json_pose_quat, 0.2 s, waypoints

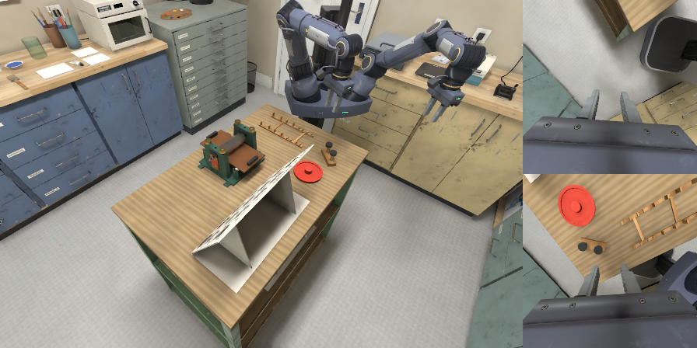R 499 -179 231, 0 0 -100, -94 -35 0, 36. L 583 188 231, 0 0 -100, -99 -10 0, 36. Base. Camera 1325 -565 777, -66 10 -74, 11 99 4
{"right": {"position": [0.499, -0.179, 0.231], "rotation": [0.001, 0.822, -0.569, 0.000], "gripper": 0.036}, "left": {"position": [0.583, 0.188, 0.231], "rotation": [0.000, 0.742, -0.670, 0.000], "gripper": 0.036}, "base": [0.000, 0.000, 0.000]}

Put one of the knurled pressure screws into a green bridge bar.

{"right": {"position": [0.511, -0.176, 0.217], "rotation": [0.002, 0.868, -0.497, 0.000], "gripper": 0.050}, "left": {"position": [0.583, 0.189, 0.231], "rotation": [0.000, 0.740, -0.673, 0.000]}}
